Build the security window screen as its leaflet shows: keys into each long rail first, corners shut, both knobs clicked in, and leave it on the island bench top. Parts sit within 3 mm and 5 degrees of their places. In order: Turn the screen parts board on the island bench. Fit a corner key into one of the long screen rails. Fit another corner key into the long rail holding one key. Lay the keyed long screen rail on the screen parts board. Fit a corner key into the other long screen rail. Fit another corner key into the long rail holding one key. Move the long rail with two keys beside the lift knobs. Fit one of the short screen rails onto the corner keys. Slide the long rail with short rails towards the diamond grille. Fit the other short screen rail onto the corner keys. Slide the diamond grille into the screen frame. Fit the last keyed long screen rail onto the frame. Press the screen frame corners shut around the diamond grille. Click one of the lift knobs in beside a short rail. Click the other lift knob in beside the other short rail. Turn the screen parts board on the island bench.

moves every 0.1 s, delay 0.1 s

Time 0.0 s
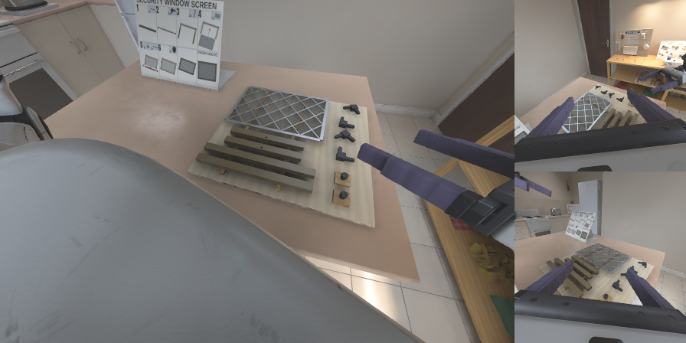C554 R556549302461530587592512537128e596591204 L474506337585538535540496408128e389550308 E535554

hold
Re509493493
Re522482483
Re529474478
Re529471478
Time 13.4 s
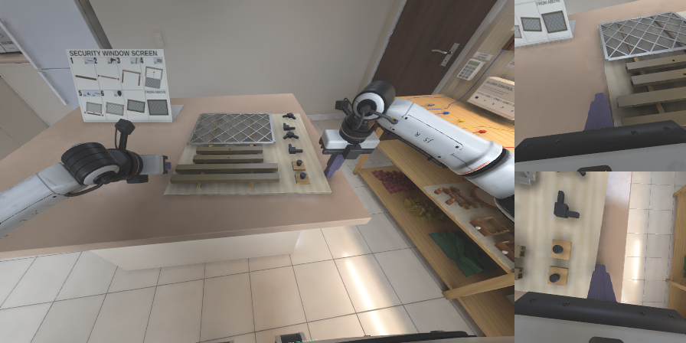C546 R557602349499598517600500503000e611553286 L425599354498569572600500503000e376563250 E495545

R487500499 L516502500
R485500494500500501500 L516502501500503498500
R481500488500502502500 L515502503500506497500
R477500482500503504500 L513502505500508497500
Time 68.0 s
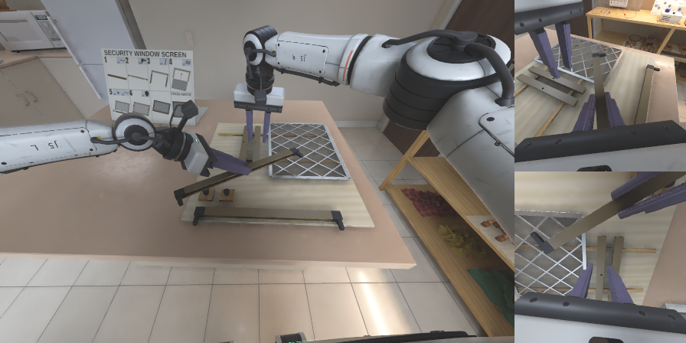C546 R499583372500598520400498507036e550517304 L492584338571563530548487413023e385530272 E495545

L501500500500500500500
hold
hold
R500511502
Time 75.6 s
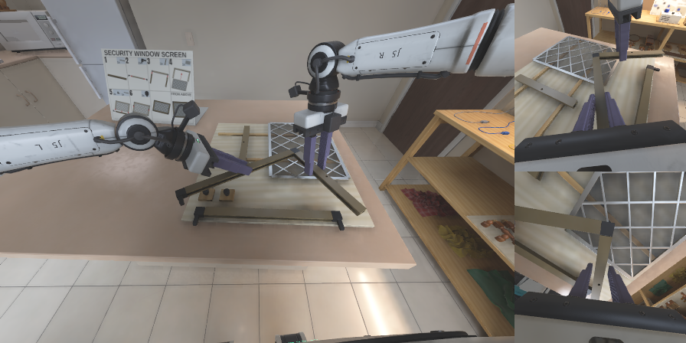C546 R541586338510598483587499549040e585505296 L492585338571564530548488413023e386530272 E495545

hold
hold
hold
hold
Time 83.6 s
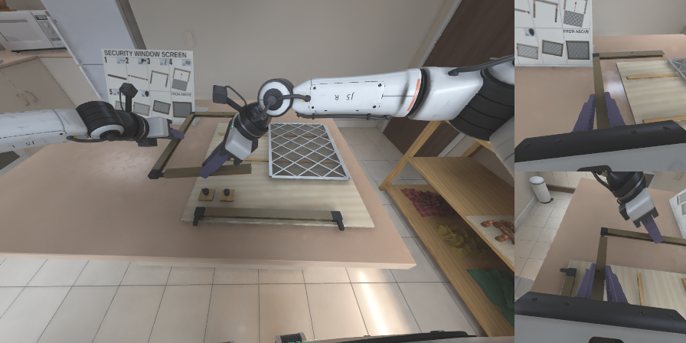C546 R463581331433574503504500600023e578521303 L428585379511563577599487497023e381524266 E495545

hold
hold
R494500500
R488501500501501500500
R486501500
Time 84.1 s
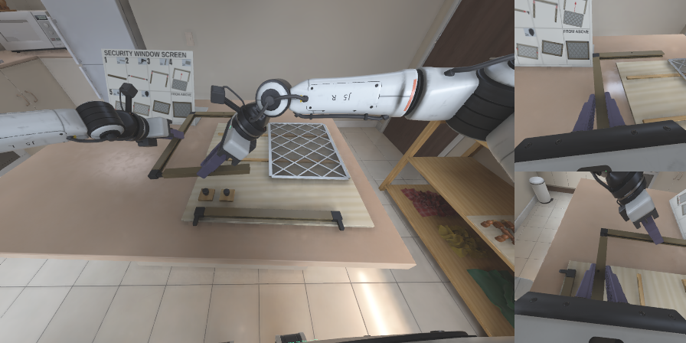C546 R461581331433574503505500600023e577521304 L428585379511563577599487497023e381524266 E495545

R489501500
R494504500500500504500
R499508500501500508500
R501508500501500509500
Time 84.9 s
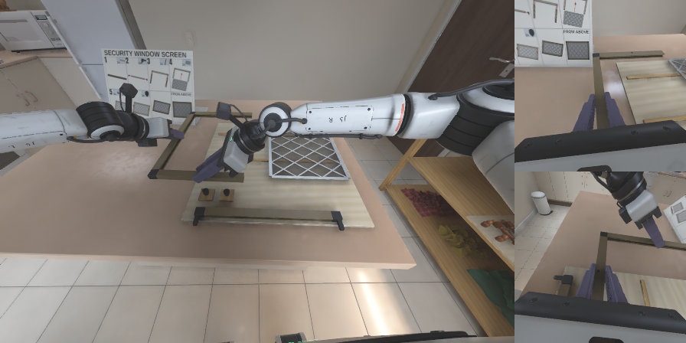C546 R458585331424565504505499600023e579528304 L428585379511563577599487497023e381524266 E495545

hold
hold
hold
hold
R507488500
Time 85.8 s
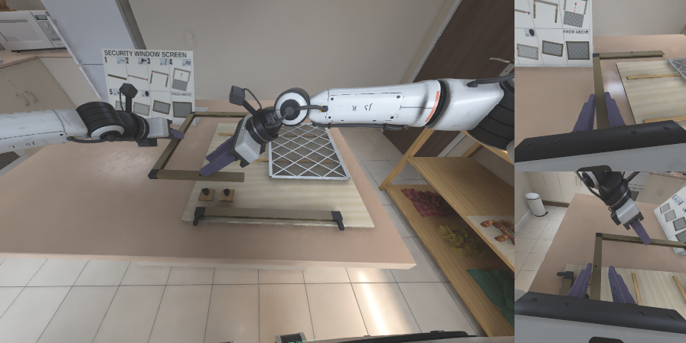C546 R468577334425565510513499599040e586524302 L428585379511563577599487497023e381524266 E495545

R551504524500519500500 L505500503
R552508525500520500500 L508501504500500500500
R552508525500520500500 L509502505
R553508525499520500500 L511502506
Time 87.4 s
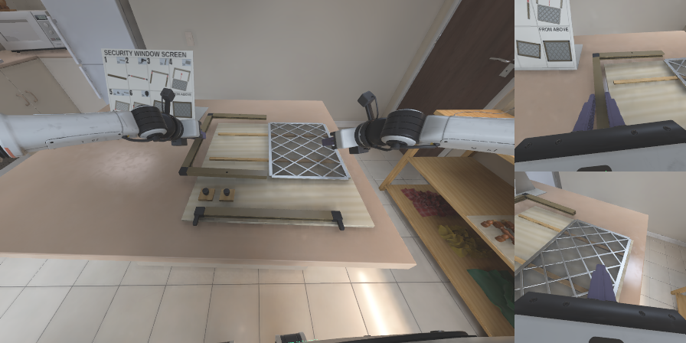C546 R562589377483565574597500523000e623524274 L444591388509564577599489497023e394527279 E495545

R543505516501516500500 L502504500
R535504514500513500500 L501504500500500500500
R528504511500510500500 L501502500
R516502505500506499500 L501501499
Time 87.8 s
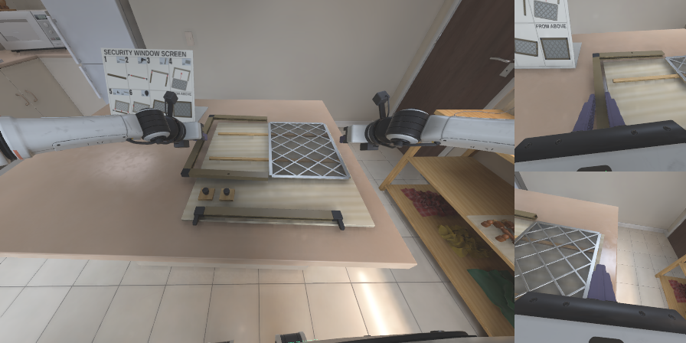C546 R579591384499564577600501501000e623525274 L445593388509564577599490497023e395528280 E495545

R505500501
hold
hold
hold
L500499500
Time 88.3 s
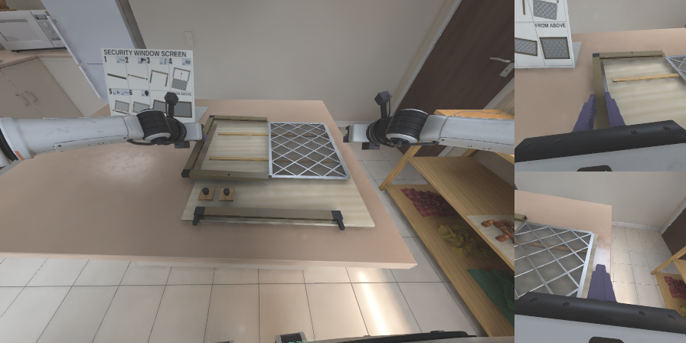C546 R582591385502564577600500497000e623526275 L445593388509564577599490497023e395528280 E495545

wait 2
R499504500 L501502500
R499508500 L503504499
R499510500 L504504499
R499509500 L505503499
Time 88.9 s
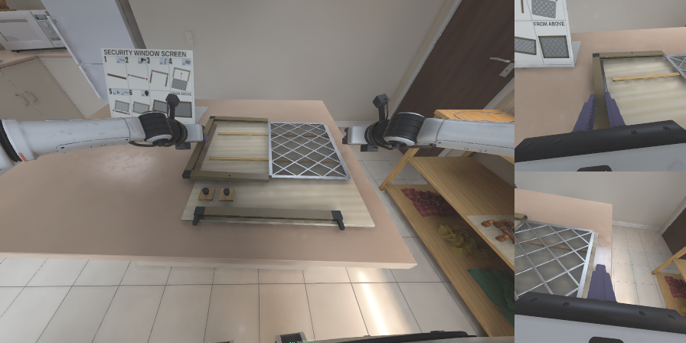C546 R582593385502564577600500497000e623527275 L446595388509564577599490497023e395529280 E495545

R499508500 L506501499
R499507500 L506499499
R500505500 L506497499e503496502
L505495500
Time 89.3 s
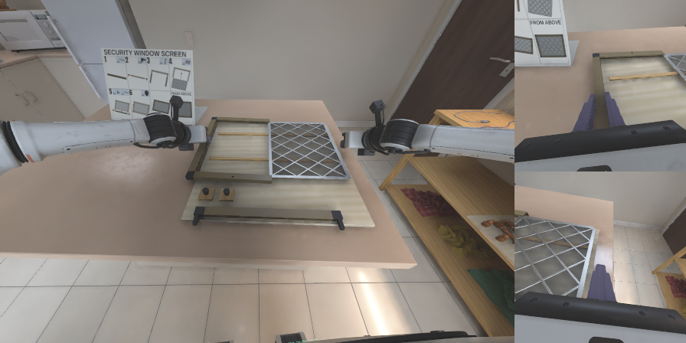C546 R581597385502564577600500497000e622528276 L448595388508564577599490498023e396530281 E495545

L505493500
L505494499
L506496499
L508498500
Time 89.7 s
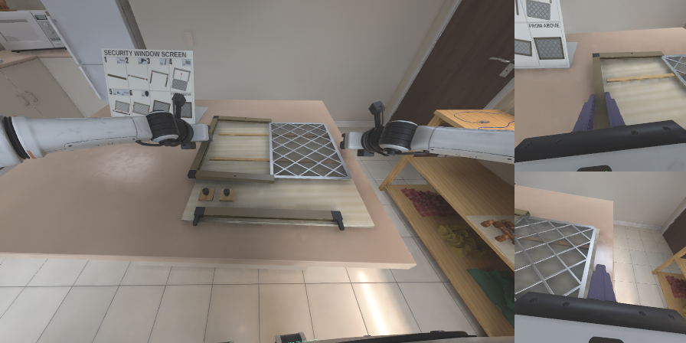C546 R581598385502564577600500497000e622528276 L450594388508564577599490497023e397528282 E495545

L506499500
hold
L500500499501500498500
hold
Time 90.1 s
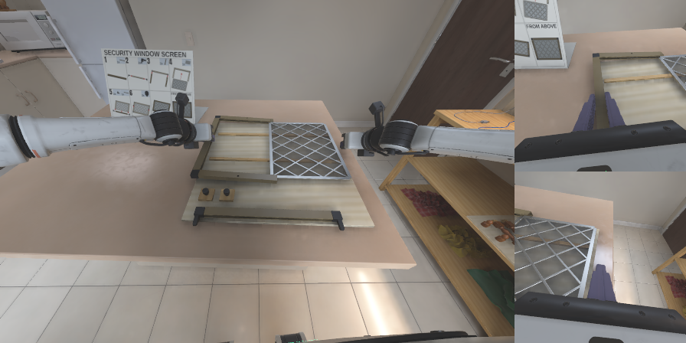C546 R581598385502564577600500497000e622528276 L452594388508564577599490497023e399529282 E495545

L500499500
hold
hold
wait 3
R495500500 L509500500
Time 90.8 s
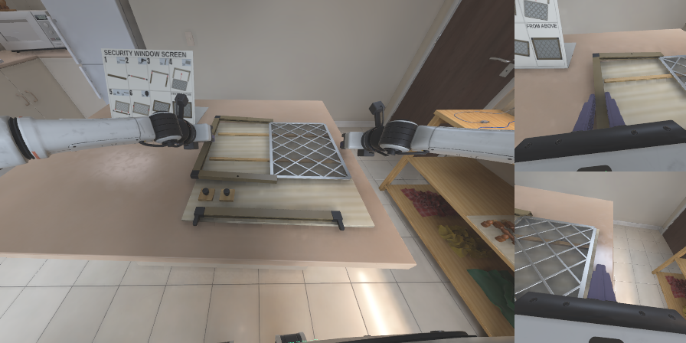C546 R581598385502564577600500497000e622528276 L452594388509563577599490497023e398529282 E495545

R491500500 L519501501500500499500
R490500500 L530501500500500500500e520501512
R492500500 L537500499e527500515
R495500501 L542500498500500500500e529500514
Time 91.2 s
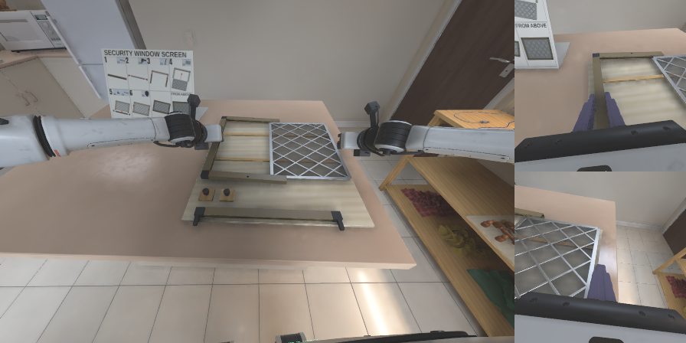C546 R578598385502564577600499497000e621529278 L462595388508563577599490498023e403530285 E495545

R496500502 L543500498500501500500
R498500502 L542500498500501501500
R499500502 L542499498
L542499498501500501500
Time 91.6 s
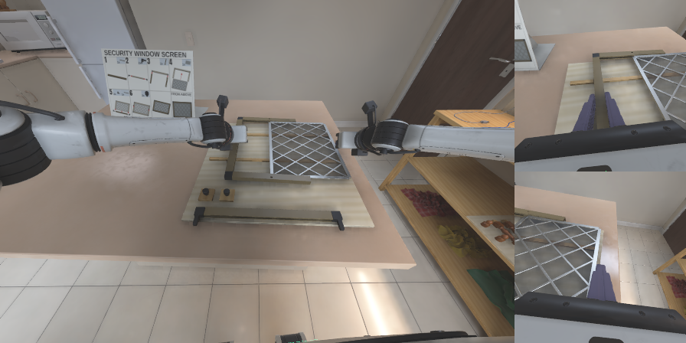C546 R577598386502564577600499497000e620528279 L480595388507564577600492497023e417530291 E495545

L540499498e537501508
Re499498501 L538499498500500501500
L533498499500501502500
L524500499501501503500
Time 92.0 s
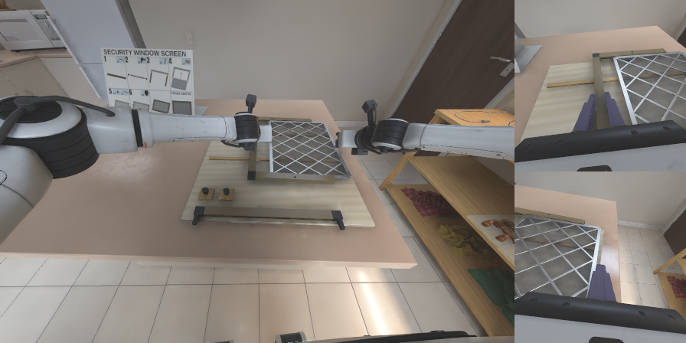C546 R577597386502564577600500497000e620529279 L497595387505564577600494498023e432531294 E495545

L515503499500500506510
L507501500500500505506
hold
R499500500
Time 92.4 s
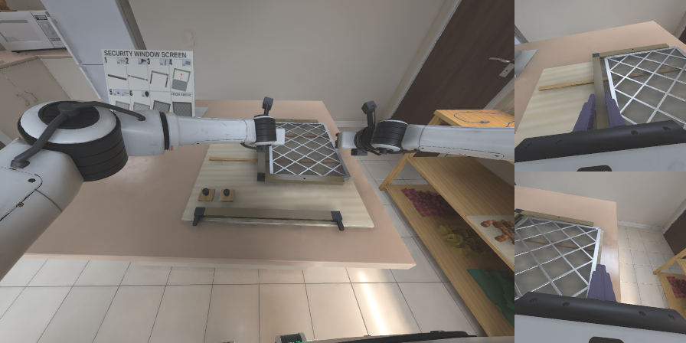C546 R577598386502564577600500497000e619528279 L503596387501564577600501498023e442532295 E495545

hold
hold
hold
L500501500
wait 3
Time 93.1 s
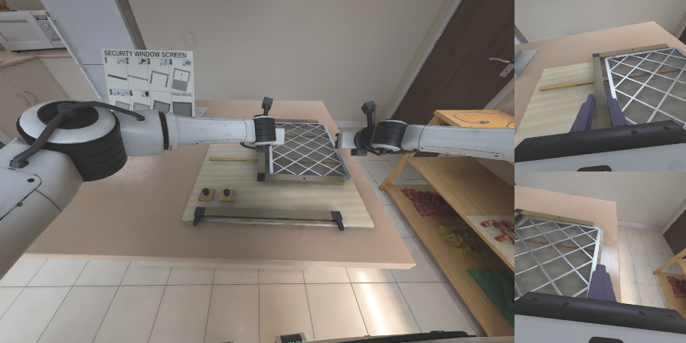C546 R577598386502564577600500497000e619528279 L503596387502564577600500498029e442532295 E495545

L500495500
L499491500500500500471
L499493500
hold
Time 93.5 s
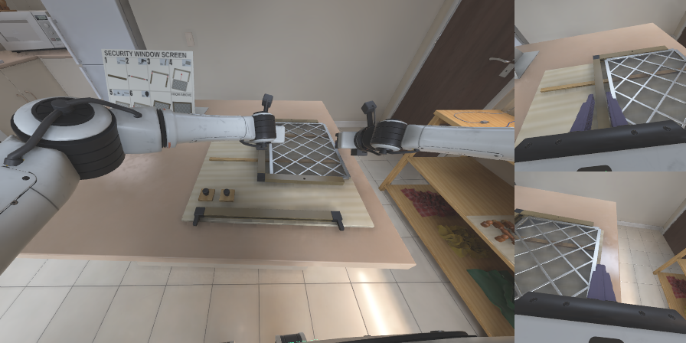C546 R577598386502564577600500497000e619528279 L503594387502564577600500498029e442531295 E495545

hold
hold
hold
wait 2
R498500500 L500500500500500503500
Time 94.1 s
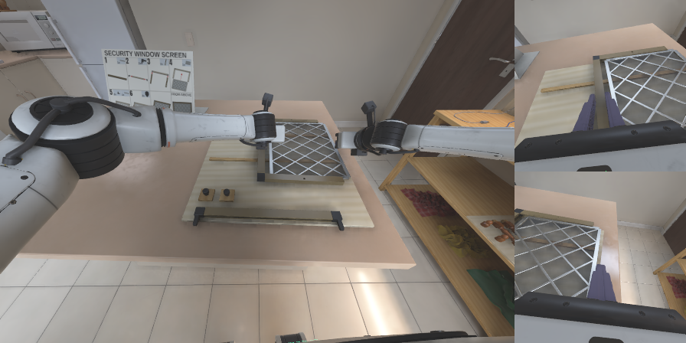C546 R577598386502564577600500497000e619528279 L503593387502564577600500497023e441530295 E495545

R496500500 L500499500500500507500
R495500500 L501499500500500509500
R495500501 L502499500501500509500
R496501501 L501499500501500507500
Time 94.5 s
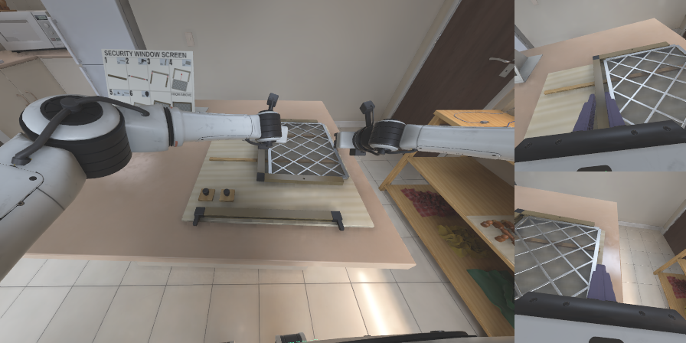C546 R576598386502564577600500497000e619528280 L503593387496564577600509498023e446530295 E495545

R496501500 L501499500500500505500
R494500500 L501499500500500503500
R490500500
R490500500 L500499500
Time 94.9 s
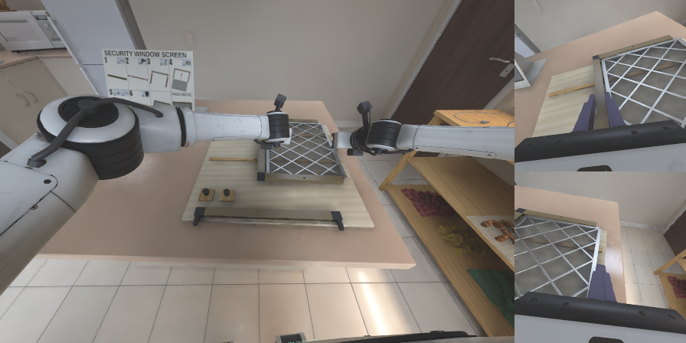C546 R574598386502564577600500497000e618528281 L503593387491563577599517498023e450530294 E495545

R491500500
R495500501
R497500500
hold
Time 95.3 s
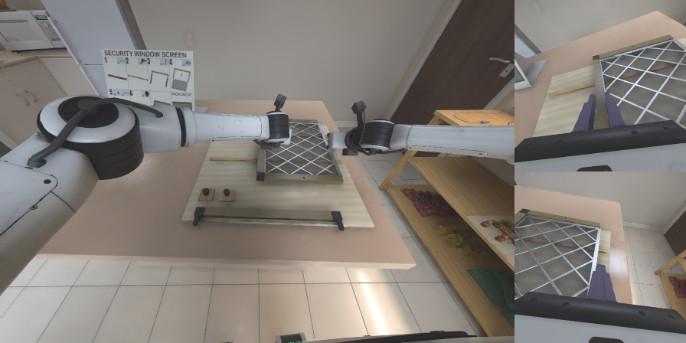C546 R570598386503564577600499497000e616528283 L503593387491563577599517498023e450530294 E495545

hold
R504489500
R508479498500498501500
R500473487500492501500e514488481
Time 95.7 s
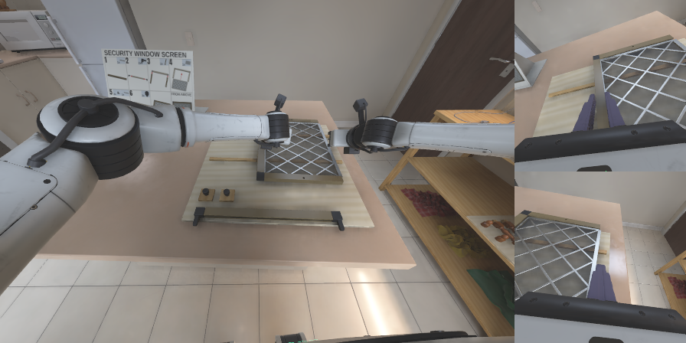C546 R571595386502564577600500498000e617528282 L503593387491563577599517498023e450530294 E495545

R485475475500485500536
R473483467500479500500 L500499499500500499500
R466494461500476500500
R463499458500474500500 L500500500500501498500
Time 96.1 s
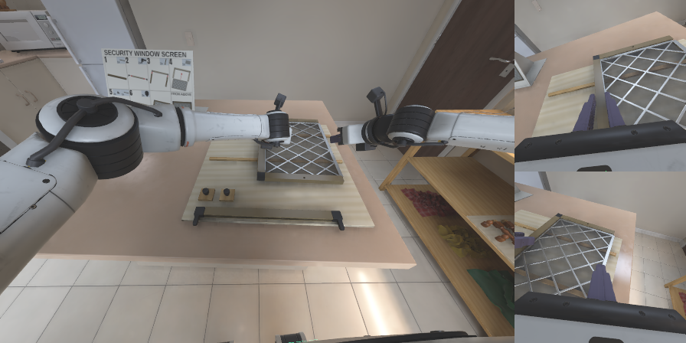C546 R564586375483564575597500522000e624524272 L504593387492563577599516498023e449530294 E495545

R463499457500474500500 L500500500500500497500
R463499457500474500500 L499500500500500497500
R463500456499474500500 L499500500500500497500
R464499456499473500500 L499500500500500496500
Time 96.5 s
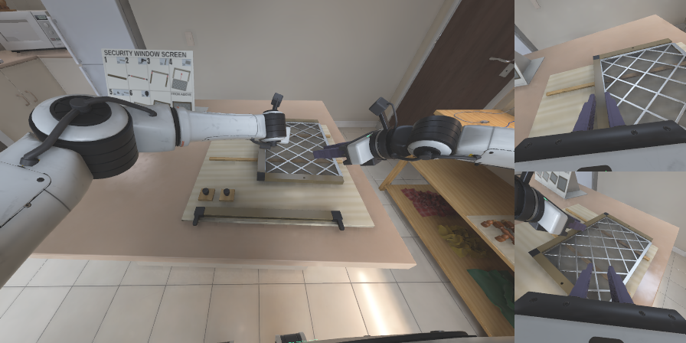C546 R548585356456564563582499557036e630526263 L503593387494564577599512498023e447530295 E495545

R464500456499473500500 L499500500500500496500
R464500455500474500500 L499500500500500497500
R464500454500474500500 L500500500500500498500
R465499454499474501500 L500500500500500498500
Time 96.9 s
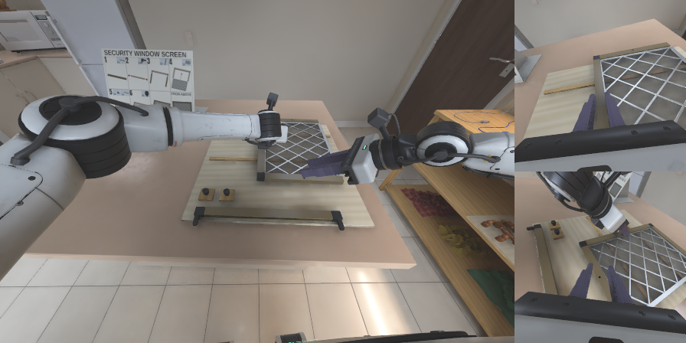C546 R532585336436565541554499584036e632527260 L503593387498564577600506498023e444530295 E495545

R467499455499474501500 L500500500500500497500
R470499458500475500500 L500500500500500497500
R473500462500478500500 L500499500500500498500
R478500469499483500500 L500499500500500498500
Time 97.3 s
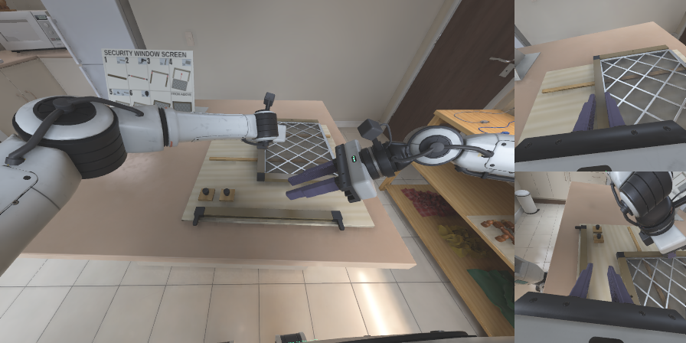C546 R517585315425565512515499599036e629528265 L503593387501564577600502498023e442530295 E495545

R484499477499487500500
R491499487500492501500 L500499500500500499500
hold
R501500500500500500500
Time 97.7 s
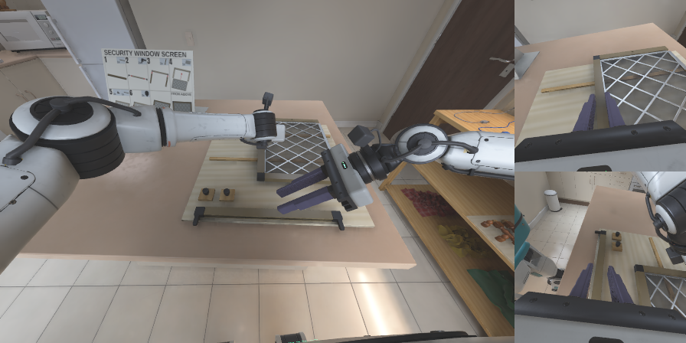C546 R513584309423564502503500600036e627528268 L503593387501564577600501497023e442530295 E495545

hold
R500500500
hold
hold
hold
L500499499
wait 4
